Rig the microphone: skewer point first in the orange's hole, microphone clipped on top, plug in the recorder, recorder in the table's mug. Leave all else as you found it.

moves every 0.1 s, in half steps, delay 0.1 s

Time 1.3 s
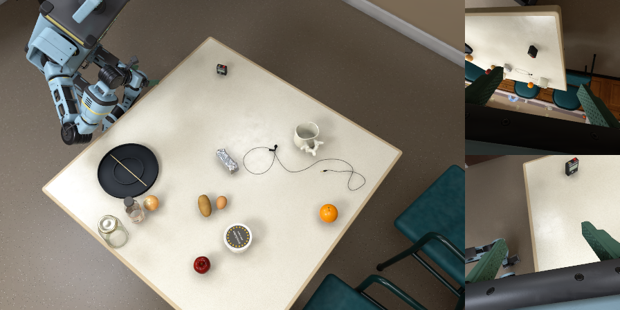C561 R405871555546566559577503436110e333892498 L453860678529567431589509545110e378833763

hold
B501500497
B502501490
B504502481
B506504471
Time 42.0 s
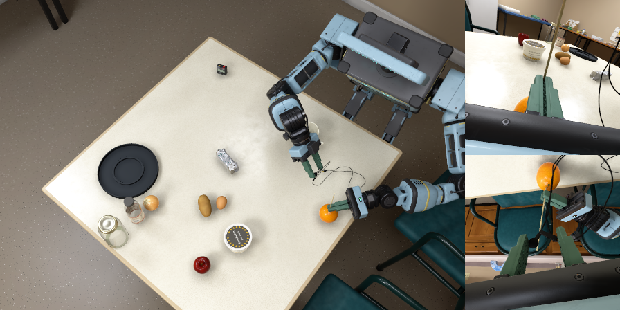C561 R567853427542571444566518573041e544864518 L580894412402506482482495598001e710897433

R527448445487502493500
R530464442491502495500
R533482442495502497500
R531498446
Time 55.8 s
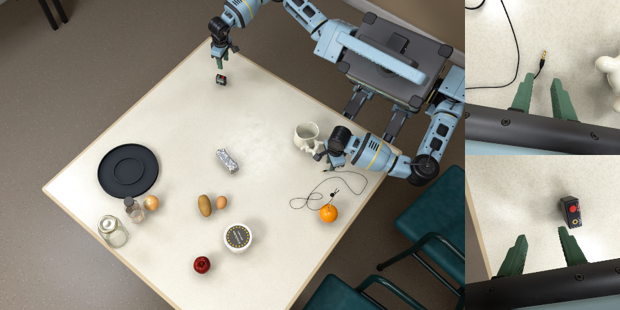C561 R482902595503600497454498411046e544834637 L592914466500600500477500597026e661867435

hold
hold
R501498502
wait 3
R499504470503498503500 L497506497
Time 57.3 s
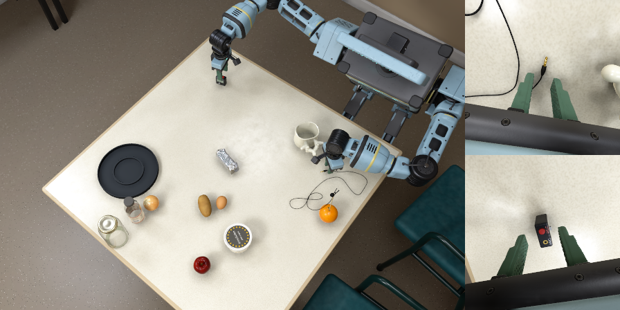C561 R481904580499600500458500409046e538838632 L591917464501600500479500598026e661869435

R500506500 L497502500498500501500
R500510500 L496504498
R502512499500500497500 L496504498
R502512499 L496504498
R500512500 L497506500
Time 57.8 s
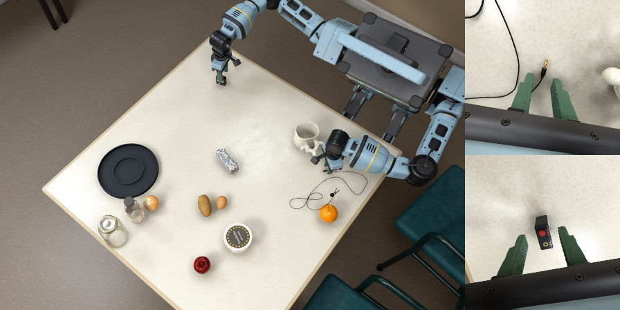C561 R481906580500600500458500409046e537839632 L590917464500600500479500598026e661869436

R500512500 L497506500500500503500
R500510500 L496506498
R500512500
R500512500 L499504498
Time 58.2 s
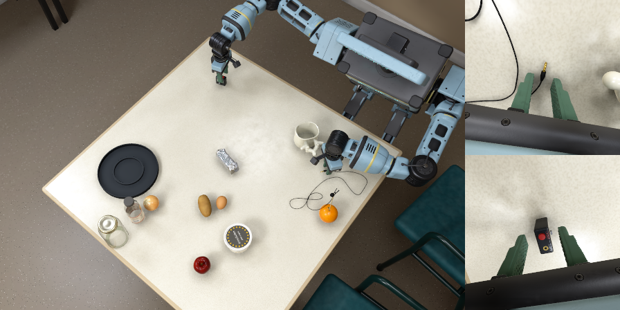C561 R481908580500600500458500409046e537840631 L589919464499600500479500598026e661870436

R500512500 L499506498
R500512500 L497506500
R500512500 L497504500
R500510500 L497504500
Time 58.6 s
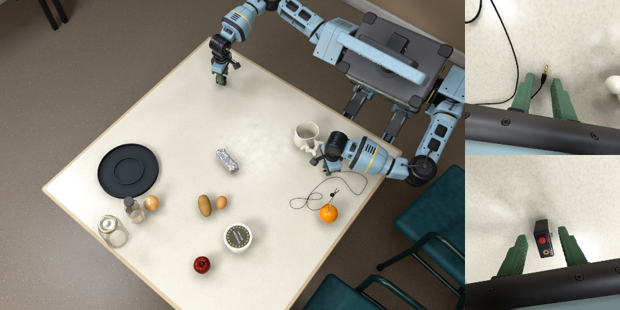C561 R481911580500600500458500409046e536840631 L589920463499600500479500598026e660870436

R502510499 L499504498
R500500500 L500500500
hold
hold
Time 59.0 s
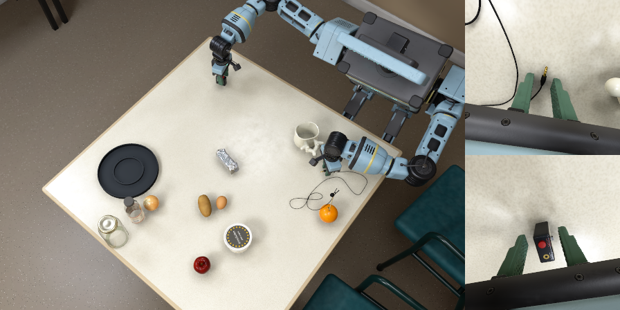C561 R481912580500600500458500409046e536840631 L588920463499600500479500598026e660870436

hold
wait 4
R500500500500500500460 L500498500500500500474
R500500500500500500460
R500500500500500500462
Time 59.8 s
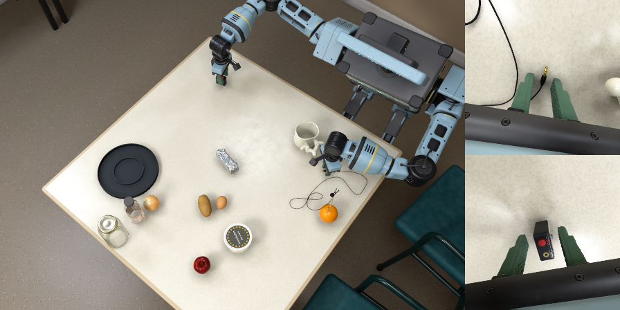C561 R481912580500600500458500409031e536840631 L588920463499600500479500598015e660870436

hold
hold
hold
R502476496499506498500 L500468500500498500500
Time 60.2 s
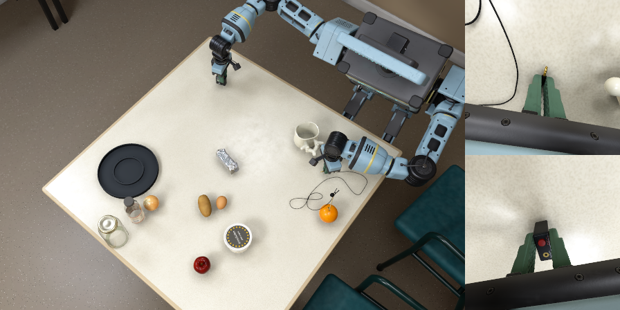C561 R481912580500600500458500409021e536840631 L588920463499600500479500598006e660870436

R507454487500514497500 L500438500502496499500
R516452466499524496500 L499434498505484503500
R526470446499532493500 L500452497509472508500
R531484434501536492500 L499466496512466511500
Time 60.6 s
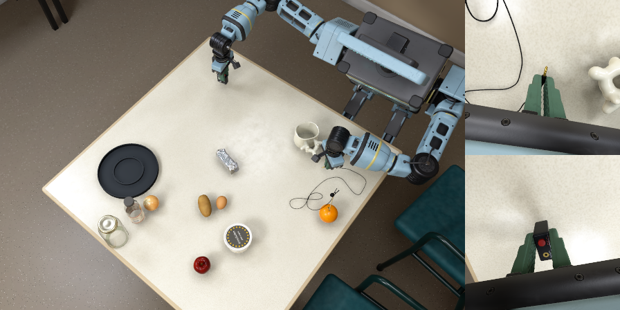C561 R485903573504600499444501417021e535841630 L588907463496600503468496595006e661865435

R535494428501536492500 L500478497512466511500
R536498427499536493500 L500486497510466510500
R535498428501538494500 L500488497510464510500
R535498428502538493500 L499488496510464510500
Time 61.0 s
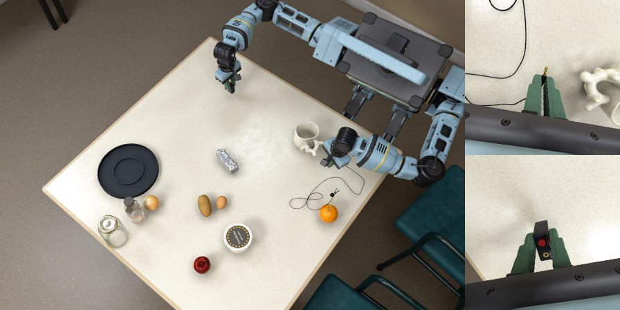C561 R492902558509600498424505436021e529853624 L589904463487599509445485582006e666866432

R535500428502538493500e468616441 L499490496512466511500
R535498428502536493500e474584436 L499492496512466511500
R535494428503536495500e478550438 L502492496513466510500
R538494429505536493500e480528439 L501490494513466510500
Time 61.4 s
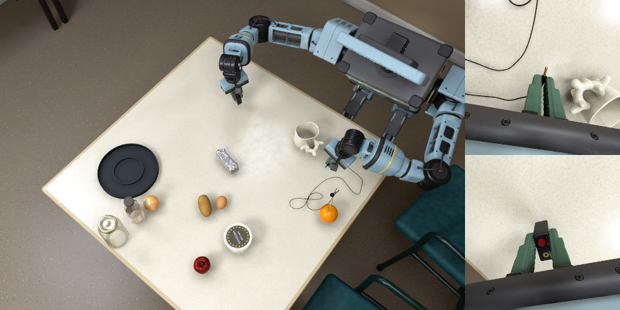C561 R500902543513599496409511459021e523872611 L588902462476596512428474564006e672868430

R538494429504536492500e482514443 L499490496515466509500
R539494430504538492500e485506446 L499490496515466509500
R540494432504538492500e486500447 L500490497515466509500
R540494432505536493500e487494449 L500492497516466507500
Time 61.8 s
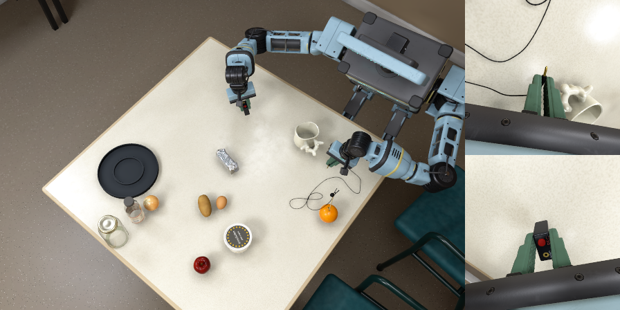C561 R508900527518598495403517486021e519874599 L588899461466593515416463540006e677871429

R540492432505536493500e489490448 L499490496518468509500
R541490433505536493500e490486449 L499490496518468509500
R543488435507536492500e491482448 L502490496519468508500
R543488435507536492500e494486448 L499490496521468506500
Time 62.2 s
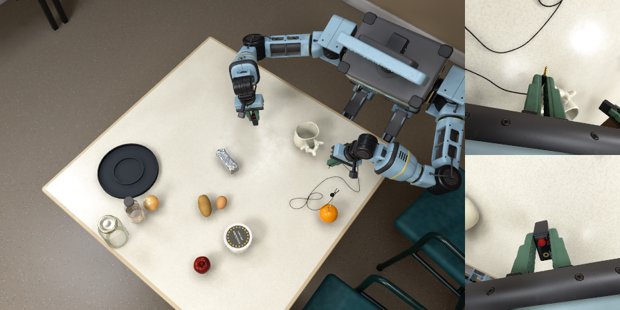C561 R517898513522597495403522513021e517871587 L588897460456588518412454513006e682873428

R543488435507538492500e496490444 L499490496521470506500
R544488436507536492500e498486443 L499490496522470508500
R544484436507536492500e500484443 L501488494522470508500
R547484437507536492500e504492441 L502488496522470508500
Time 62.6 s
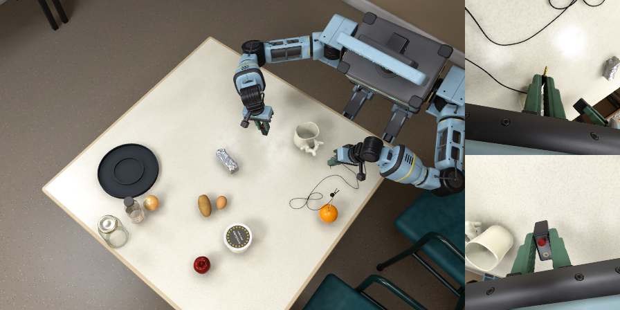C561 R527895499526596493412526539021e516869575 L588895459447582521415449485006e686876427

R548488438509536492500e506496441 L502490496523472507500
R549490440509536492500 L499492496525472506500
R552488440509536492500 L501488494525472506500
R556490445509536492500 L501488494525472506500
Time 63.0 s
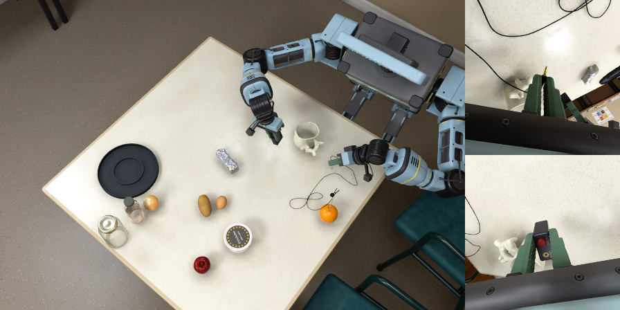C561 R537893485530595492428528563021e518868562 L588893458439576522424450458006e691880427

R559490445509534492500 L501488494526474507500
R560494447508534491500 L500490497528474506500
R562498450511534491500 L502490496528474506500
R565498456511536491500 L500488497528476506500
